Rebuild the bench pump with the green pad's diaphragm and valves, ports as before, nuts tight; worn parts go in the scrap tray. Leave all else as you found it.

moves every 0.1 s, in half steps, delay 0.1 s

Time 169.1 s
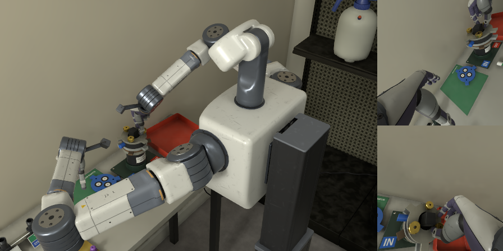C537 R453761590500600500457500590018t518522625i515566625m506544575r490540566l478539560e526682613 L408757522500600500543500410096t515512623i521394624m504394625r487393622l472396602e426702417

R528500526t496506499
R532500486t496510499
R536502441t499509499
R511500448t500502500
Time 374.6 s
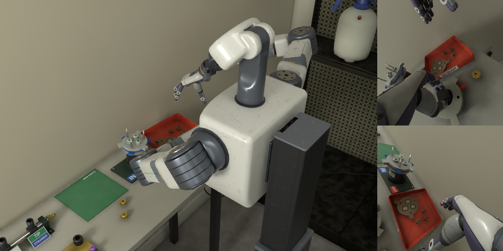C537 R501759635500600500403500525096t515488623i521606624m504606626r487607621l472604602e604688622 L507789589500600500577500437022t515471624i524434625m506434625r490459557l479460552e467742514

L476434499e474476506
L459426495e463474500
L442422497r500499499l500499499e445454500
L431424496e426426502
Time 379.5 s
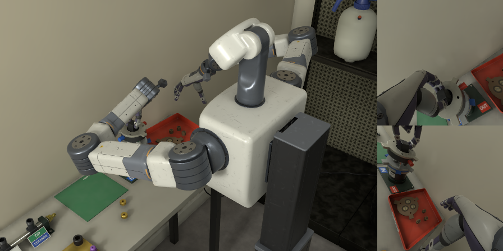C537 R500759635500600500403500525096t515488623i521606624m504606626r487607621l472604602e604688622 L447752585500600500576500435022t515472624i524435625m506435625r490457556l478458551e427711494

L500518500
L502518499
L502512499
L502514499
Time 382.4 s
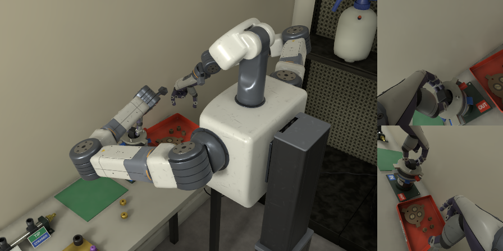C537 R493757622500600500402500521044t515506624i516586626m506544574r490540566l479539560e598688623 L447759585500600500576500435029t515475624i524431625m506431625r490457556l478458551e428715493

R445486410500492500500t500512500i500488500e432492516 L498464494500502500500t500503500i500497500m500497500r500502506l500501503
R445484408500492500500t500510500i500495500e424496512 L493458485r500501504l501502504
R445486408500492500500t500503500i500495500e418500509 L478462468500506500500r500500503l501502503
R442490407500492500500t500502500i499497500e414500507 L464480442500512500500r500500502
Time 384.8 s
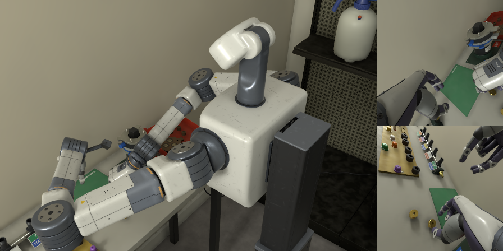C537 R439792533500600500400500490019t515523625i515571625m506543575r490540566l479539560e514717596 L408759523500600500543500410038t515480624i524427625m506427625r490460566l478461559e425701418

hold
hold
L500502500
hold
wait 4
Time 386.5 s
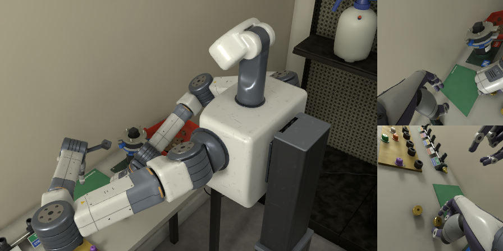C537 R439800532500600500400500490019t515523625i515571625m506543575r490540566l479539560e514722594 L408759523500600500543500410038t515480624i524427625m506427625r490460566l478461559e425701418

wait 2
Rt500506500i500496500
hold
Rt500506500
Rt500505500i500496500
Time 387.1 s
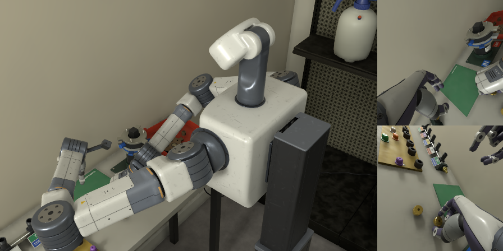C537 R439800532500600500400500490014t515527625i516568625m506543575r490540566l479539560e514722594 L408759523500600500543500410038t515480624i524427625m506427625r490460566l478461559e425701418

Rt500504500
Rt500504500i500496500
Rt500504499i500497499m500500499r500500499
Rt501510496i501490497m500500497r500500497l500500498
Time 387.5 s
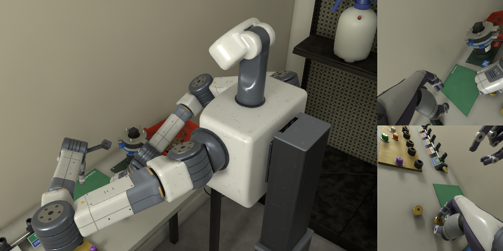C537 R439800532500600500400500490010t515530625i515566626m506543575r490540566l479539560e514722594 L408759523500600500543500410038t515480624i524427625m506427625r490460566l478461559e425701418

Rt501516494i502484495l500500497
Rt501516494m500500497r500500497
Rt501516495i502484495m500500497r500500497l501500497
Rm500500497r500500497
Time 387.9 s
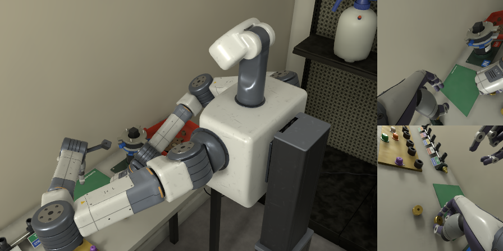C537 R439800532500600500400500490007t515532624i515565625m506543572r490540563l479539557e514722594 L408759523500600500543500410038t515480624i524427625m506427625r490460566l478461559e425701418

Rm500500497r500500497l501501498
Ri503484495m500500497r500500497l500500498
hold
R500490500m500500497r500501497l500500498
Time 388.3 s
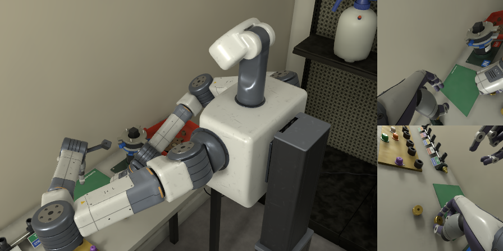C537 R439800532500600500400500490007t515532624i515565625m507544568r490540560l479540554e514722594 L408759523500600500543500410038t515480624i524427625m506427625r490460566l478461559e425701418

R500474500
R500458506500498500500
R500448516500496500500m500501498r499501499l500501499
R502440533500490500500e508448535
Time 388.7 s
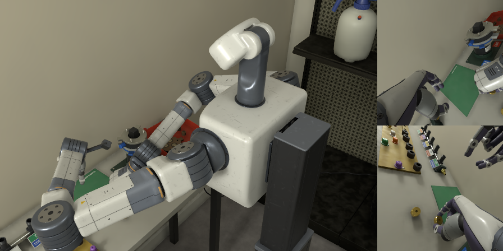C537 R439795533500600500401500490007t515532624i516565625m507544565r491541557l479540552e514719596 L408759523500600500543500410038t515480624i524427625m506427625r490460566l478461559e425701418

R500434550500484500500e513430544
R499430564500480500500r500502499l500501499
R501430572500478500500
R501426578499478498500
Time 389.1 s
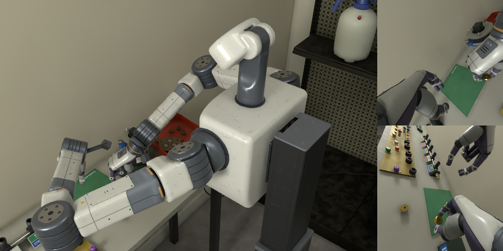C537 R439782543500600500402500480008t515532624i516565625m507545563r490542556l478541551e517706605 L408759523500600500543500410038t515480624i524427625m506427625r490460566l478461559e425701418

R501426578499478498500
R499424579500476500500
R501426578500476500500
R502430580500476500500
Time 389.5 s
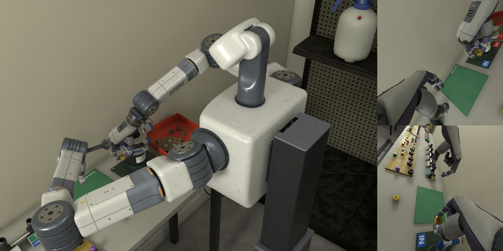C537 R439766560500600500407500463008t515532624i516565625m507545563r490543556l478542551e526690613 L408759523500600500543500410038t515480624i524427625m506427625r490460566l478461559e425701418

R502434582499476498500
R501446588499474498500
R500464592500474500500
R500490581500478500500 L498500501
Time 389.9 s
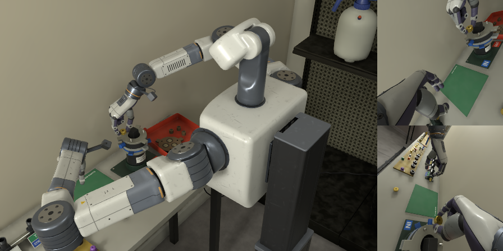C537 R439751578500600500415500447008t515532624i516565625m507545563r490543556l478542551e534687618 L408759523500600500543500410038t515480624i524427625m506427625r490460566l478461559e425701418

R501520557500486500500
R500538531502492499500e502522499
R500538513e495514497
R498524501
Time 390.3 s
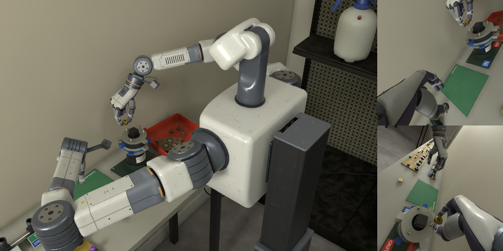C537 R439754591500600499422500438008t515532624i516565625m507545563r490543556l478542551e536693619 L408759523500600500543500410038t515480624i524427625m506427625r490460566l478461559e425701419

hold
hold
R500500500
hold
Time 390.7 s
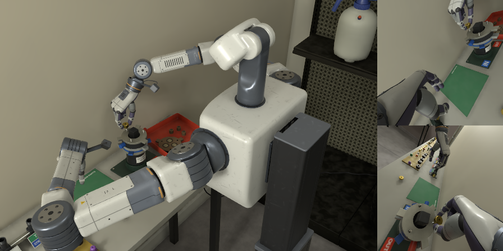C537 R439757591500600500422500438008t515532624i516565625m507545563r490543556l478542551e536694619 L408759523500600500543500410038t515480624i524427625m506427625r490460566l478461559e425701419

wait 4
R503502500
R504504502
R504506502
R501508502
R500510500t502514496
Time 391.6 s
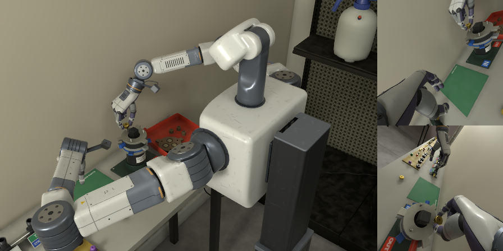C537 R440758591500600500422500438008t515532624i516565625m507545563r490543556l478542551e536694619 L408759523500600500543500410038t515480624i524427625m506427625r490460566l478461559e425701419

R500510500
R500508500
R501508502
R501506502
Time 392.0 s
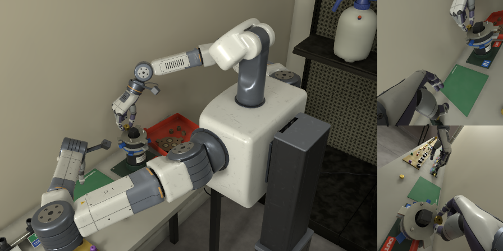C537 R440760591500600500422500438008t515532624i516565625m507545563r490543556l478542551e536696619 L408759523500600500543500410038t515480624i524427625m506427625r490460566l478461559e425701419

R500504500
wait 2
R503500500
hold
Rt501507498i501491498
Rt500499500i500499500
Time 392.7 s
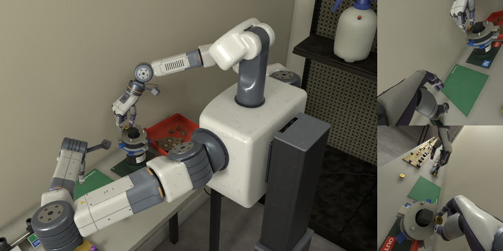C537 R440761591500600500422500438008t515532624i516565625m507545563r490543556l478542551e536696619 L408759523500600500543500410038t515480624i524427625m506427625r490460566l478461559e425701419

Rt500498500i500502500
Rt500497500i500503500
hold
hold
R501498502504500505500
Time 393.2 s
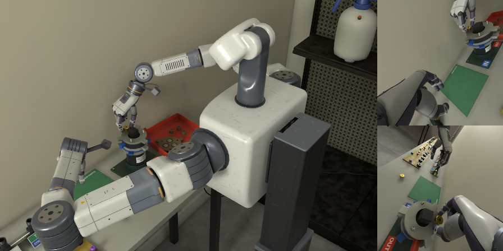C537 R440761591500600500422500438013t515529624i515569625m507545563r490543556l478542551e536696619 L408759523500600500543500410038t515480624i524427625m506427625r490460566l478461559e425701419

R504498502511500509500
R508498504516500513500
R510500505519500516500
R507500515515500511500i500497499
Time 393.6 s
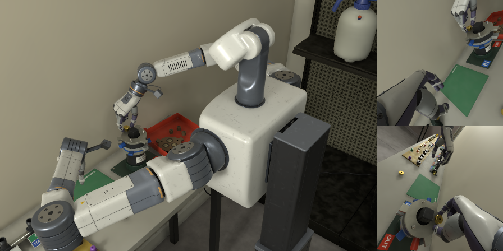C537 R441761592495600507422500438014t515529624i515571626m507545563r490543556l478542551e539694620 L408759523500600500543500410038t515480624i524427625m506427625r490460566l478461559e425701419

R503500529507500505500i501495499e512492505
R479502518e484498493
R442502478i501490498e447502474
R445500457500500500500t500499500m500500501
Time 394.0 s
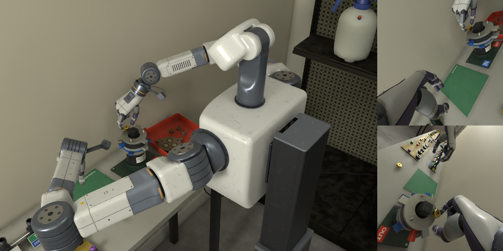C537 R440761596489598514422500438014t515528624i516571625m507545563r490543556l478542551e540693621 L408759523500600500543500410038t515480624i524427625m506427625r490460566l478461559e425701418

R488500473t500497500i500499500m500499505r500499502l500499501
R525498486i499501501m500499505
R536498480m500499504l500499501
R543498482t507501500m500500502r500500502l500500502
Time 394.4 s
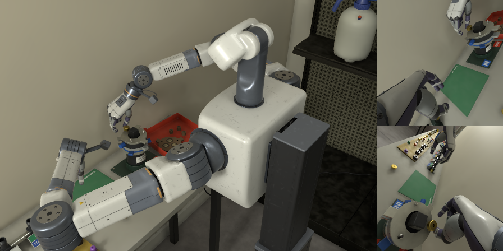C537 R435761590489598514422500438016t509524624i516567625m507544567r490542557l478541552e535693618 L407759523500600500543500410038t515480624i524427625m506427625r490460566l478461559e425701419

R554498502t509505500
R538500520t505505500r500500502
R502502524t500501500i500501500m500500502r500500502l501500502
R482502531t498500500i500498500e492502496
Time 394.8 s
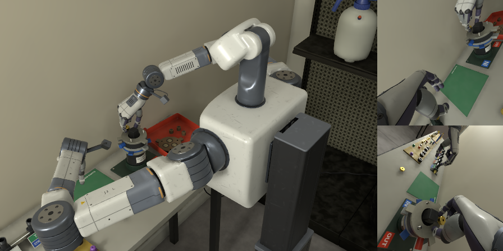C537 R444760590489598514422500438016t517526624i515570626m507544569r490542559l478541553e542692622 L408759523500600500543500410038t515480624i524427625m506427625r490460566l478461559e425701419

R484502543m500500502r500500502
R473502523i500492499r500500502l500500502
R443502480i501490498
R447500459i501495499m500500501r500499501
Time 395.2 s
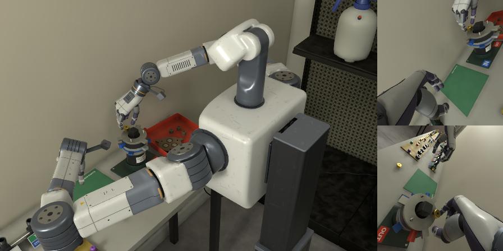C537 R439761596489599513422500438016t515526624i515570626m507543571r490542562l478541555e540693621 L408759523500600500543500410038t515480624i524427625m506427625r490460566l478461559e425701418

R488500473i500501500m500500502r500499502l500500501
R524500488e519486510
R536500480e523482512
R543498482t507502500r500499501l500499501e527486514
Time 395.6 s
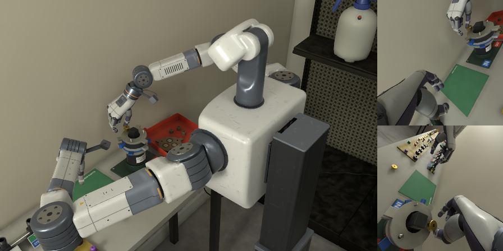C537 R435761590489598514422500438017t510523624i515567625m507543573r490541564l478540557e535693618 L407759523500600500543500410038t515480624i524427625m506427625r490460566l478461559e425701419

R554498502t508505500e547488521
R539500522t505505499e541494518
R502502524t500501500r500500501l501500501
R481502530t498500500 L500500503
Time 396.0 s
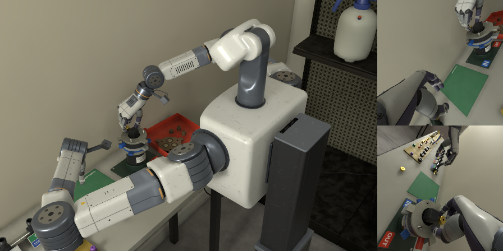C537 R444760590489598514422500438016t517525624i515570625m507543573r490540565l478539558e542690622 L408759522500600500543500410038t515480624i524427625m506427625r490460566l478461559e425701418

R482502541m500500501l501500501
R473502523i500493499
R445502481i500491499
R447500459i500496500
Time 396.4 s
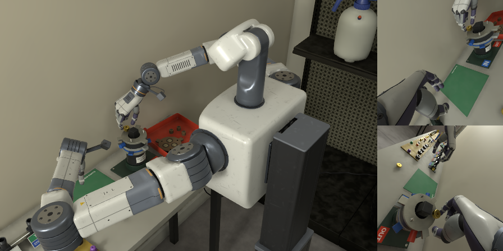C537 R439761596489599513422500438017t515525624i515571625m507543574r490540566l479539559e540693621 L408759523500600500543500410038t515480624i524427625m506427625r490460566l478461559e425701418

R488500473i500500501
R525500492i500501500e523486512
R539498490i500501500
R533498493t506503500
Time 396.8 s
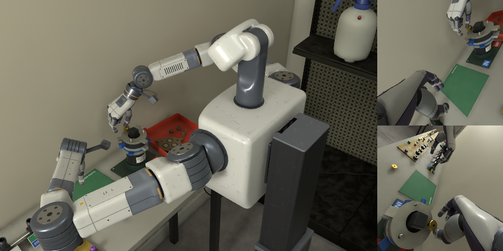C537 R435761591489598514422500438017t511523624i515568626m507543574r490540566l479539559e535692618 L408760523500600500543500410038t515480624i524427625m506427625r490460566l478461559e425701419

R518498500t506504500
R506500508
Rt500501500
Rt499499500
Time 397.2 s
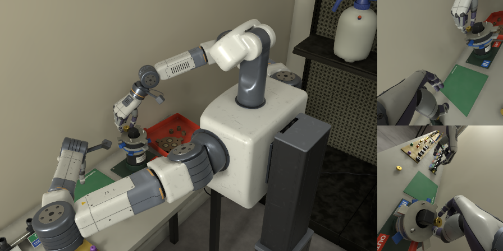C537 R440760590489598514422500438015t517526624i515568626m507543574r490540566l479539559e538691620 L408759523500600500543500410038t515480624i524427625m506427625r490460566l478461559e425701418

Rt498499500
R501500502t499499500
R504500505
R510500512
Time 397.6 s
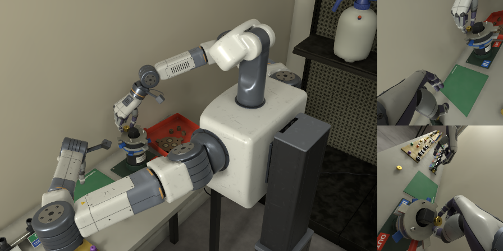C537 R440761591489598514422500438015t515525624i515568626m507543574r490540566l479539559e539692620 L408759523500600500543500410038t515480624i524427625m506427625r490460566l478461559e425701418

R511500522
R506502535
R481502518i501495499
R445502476i501492499e447502474
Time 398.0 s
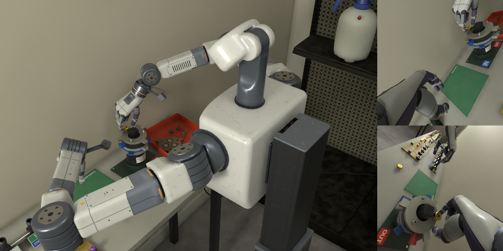C537 R441761595489598514422500438019t515525624i514574626m507543574r490540566l479539559e541693621 L408759523500600500543500410038t515480624i524427625m506427625r490460566l478461559e425701418

R445500457e443498473
R488500473i500499500e484492493
R525502486i500501500
R536500480
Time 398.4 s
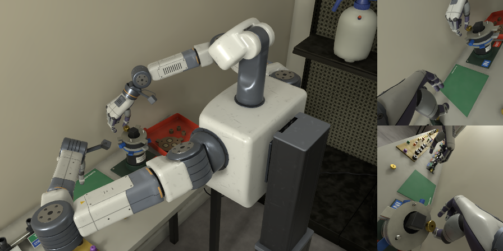C537 R433761590490598514422500438017t512524624i515567625m507543574r490540566l479539559e533692618 L408760523500600500543500410038t515480624i524427625m506427625r490460566l478461559e425701419

R543498482t507503500
R554498502t508506500
R539500522
R502500527t500501500
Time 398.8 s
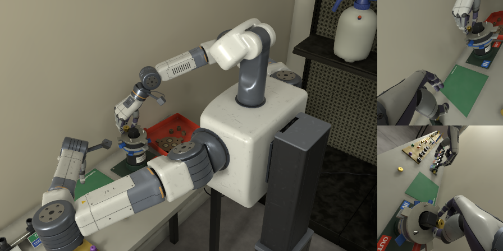C537 R442761589489598514422500438016t516525625i515568625m507543574r490540566l479539559e540691621 L408759523500600500543500410038t515480624i524427625m506427625r490460566l478461559e425701419

R481502530t498499500
R482502541t498499500e492504496
R473502523i499492499
R443502480i500491499
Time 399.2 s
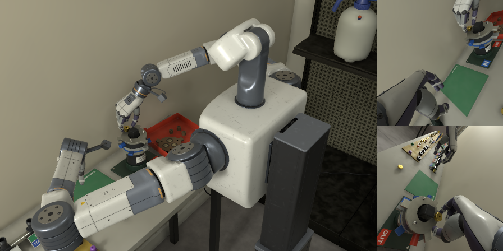C537 R441761594489598513422500437019t515525625i515575626m507543574r490540566l479539559e541692621 L408759523500600500543500410038t515480624i524427625m506427625r490460566l478461559e425701418

R448500457
R488498473i500501500
R524500488
R536500480t503502500e520480512
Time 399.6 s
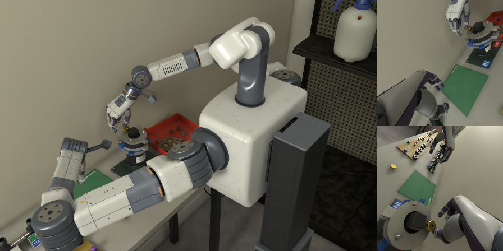C537 R433761591490598514422500438017t512523625i515567625m507543574r490540566l479539559e533693618 L408759523500600500543500410038t515480624i524427625m506427625r490460566l478461559e425701419

R544500484t506503500
R554498502t508506499
R538498520
R501500526t500501500
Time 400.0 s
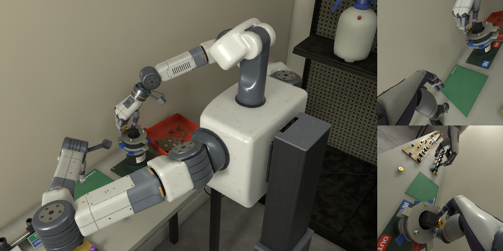C537 R442761589489598514422500438016t515525624i515568625m507543574r490540566l479539559e540690621 L408759523500600500543500410038t515480624i524427625m506427625r490460566l478461559e425701419

R481502530
R482502541i500495499
R474504522t499499500
R445502478i501491499e447502474
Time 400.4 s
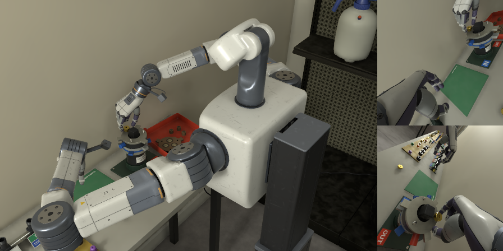C537 R441761595489598514422500437018t516526624i514574626m507543574r490540566l479539559e541692621 L408759523500600500543500410038t515480624i524427625m506427625r490460566l478461559e425701418

R447498459i500496500e443498473
R489500475i500500501e484492493
R524500488i500502500
R534498482t504502500
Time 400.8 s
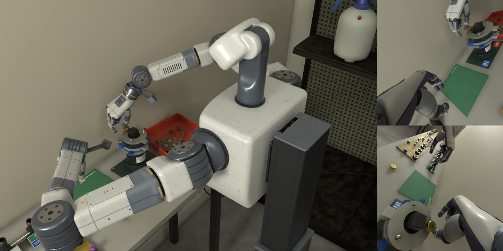C537 R433761590490598514422500438017t512524624i515567626m507543574r490540566l479539559e533692617 L408760523500600500543500410038t515480624i524427625m506427625r490460566l478461559e425701419

R543500482
R555500500t508506500
R539498522
R501500526t501501500
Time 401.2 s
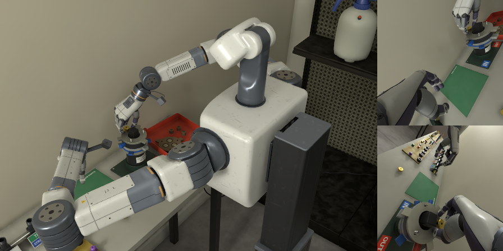C537 R442761589489598514422500438016t515525624i515568625m507543574r490540566l479539559e540690621 L408759523500600500543500410038t515480624i524427625m506427625r490460566l478461559e425701419

R479502531t499500500
R482502541t498499500i499496500
R474504522i499493499e479504491
R445502478i500491499e444502474
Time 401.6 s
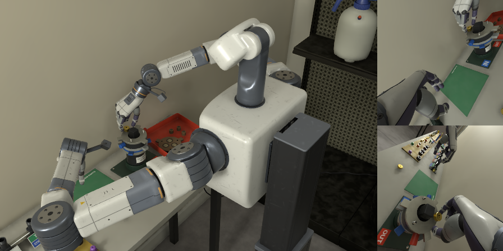C537 R441761595489598514422500438018t516526624i515575626m507543574r490540566l479539559e541692621 L408759523500600500543500410038t515480624i524427625m506427625r490460566l478461559e425701418

R447498459i500496499e443498473
R488498473i501500500
R523498491i500501500
R539500490t503502500
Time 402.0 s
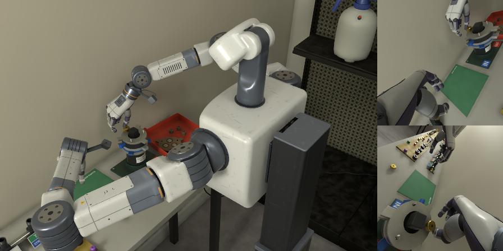C537 R433761591490598514422500438017t512523625i515567625m507543574r490540566l479539559e533692617 L408759523500600500543500410038t515480624i524427625m506427625r490460566l478461559e425701419

R535500492t506503500i500501500
R518500500
R505500509t504504499
Rt500501500
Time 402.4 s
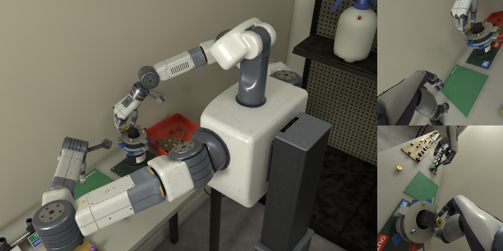C537 R440761590489598514422500438016t516525625i515568625m507543574r490540566l479539559e538691620 L408759523499600500543500410038t515480624i524427625m506427625r490460566l478461559e425701419

R501502504
Rt498499500
hold
hold
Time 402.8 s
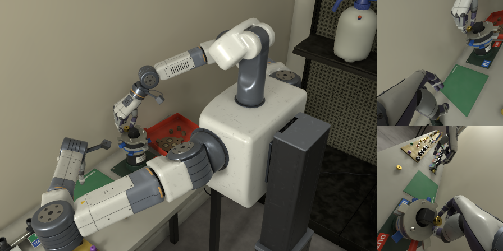C537 R440761591489598514422500438015t516526624i515568625m507543574r490540566l479539559e538691620 L408759523500600500543500410038t515480624i524427625m506427625r490460566l478461559e425701419

R506500508
R513500518
R509500529
R497502531i500497500
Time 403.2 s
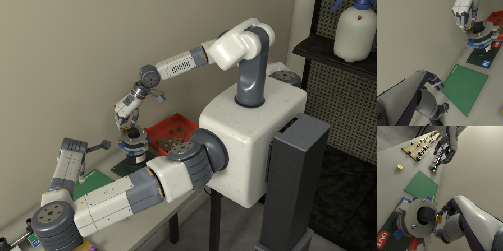C537 R441761592489598514422500438017t515525624i515571625m507543574r490540566l479539559e540691621 L408759523500600500543500410038t515480624i524427625m506427625r490460566l478461559e425701418

R463502500i500493499e466502484
R438502461i500493499e434498469
R462498461i500498500
R509500482
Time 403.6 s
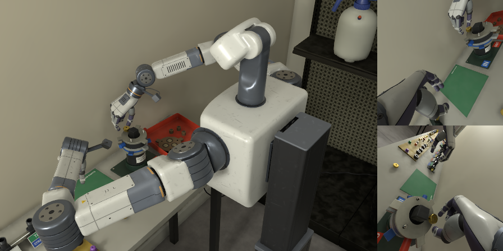C537 R434761592489599513422500438015t515525624i515568625m507543574r490540566l479539559e534692618 L408759523499600500543500410038t515480624i524427625m506427625r490460566l478461559e425701419

R532498486i500501500
R540500479t505502500
R550500491t508504500
R550498513t507506500
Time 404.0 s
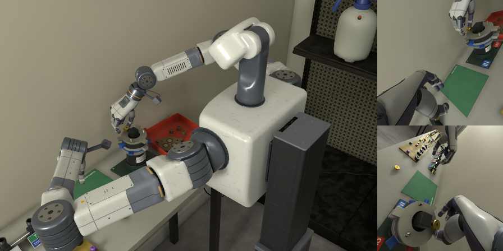C537 R438761589489598514422500438020t511521624i515568625m507543574r490540566l479539559e536690619 L408759523500600500543500410038t515480624i524427625m506427625r490460566l478461559e425701419

R519500526t502502500
R487502524t499500500e492504496
R480502535t498499500e492504496
R483502538i500494500e489508496
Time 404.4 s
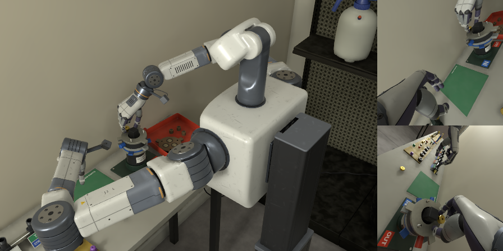C537 R442761591489598513422500437017t517526624i515573626m507543574r490540566l479539559e541690621 L408759522500600500543500410038t515480624i524427625m506427625r490460566l478461559e425700418

R460502502i500491499e466508484
R436498462i501492499e437502469
R465500462i500498500
R508500485i500501500
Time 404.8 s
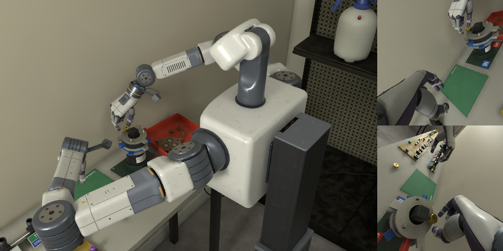C537 R434761592489599513422500438015t515525624i515567625m507543574r490540566l479539559e534692618 L409759523500600500543500410038t515480624i524427625m506427625r490460566l478461559e425701419

R535502494i500502500
R539500490t504501500
R527500495t506503500
R510498505t505504500
